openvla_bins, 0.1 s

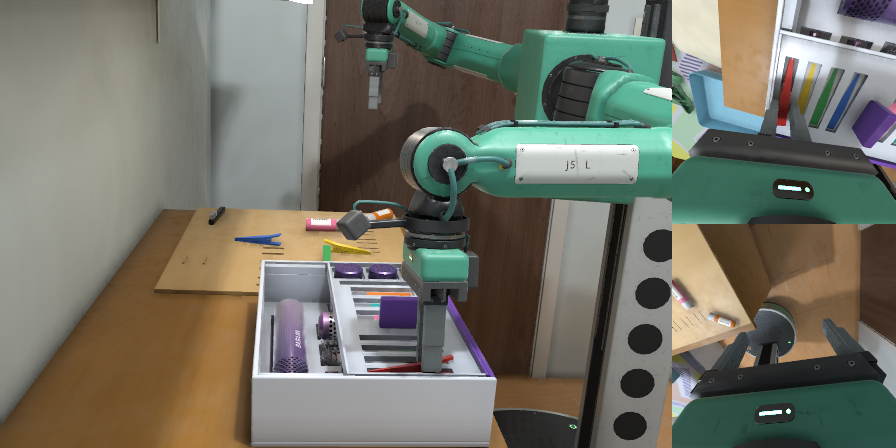R 91 -288 1750, -5 96 28, 12 -27 95, 110. L 100 141 804, -3 99 14, -9 -14 99, 17. Base. Camera 448, 5 -96 -28

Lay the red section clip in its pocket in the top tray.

128 128 128 128 128 128 255 128 124 128 128 129 128 65 128 128 128
